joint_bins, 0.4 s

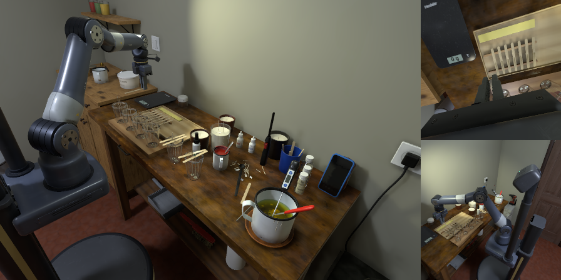R joints -28 44 55 0 81 28, 555 267 167, 1 0 -100, 1 -100 0, 9. Torso joints 532. Base. Camera -57 -816 618, 61 58 -54, 71 -70 4

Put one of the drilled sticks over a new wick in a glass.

116 88 190 128 107 136 15 128 128 128 128
